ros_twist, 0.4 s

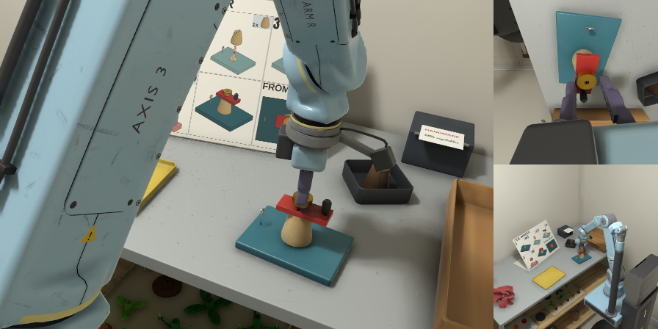R 486 -100 926, 0 0 -100, 97 22 0, 33. Base. Camera -37 -213 1287, 80 30 -52, 40 -92 7

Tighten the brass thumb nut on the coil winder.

twist: {linear: {x: 0.013, y: -0.010, z: -0.029}, angular: {x: 0.00, y: 0.00, z: 0.95}}
gripper: {position: 0.000}
cmd_vel: {linear: {x: 0.000, y: 0.000}, angular: {z: 0.000}}
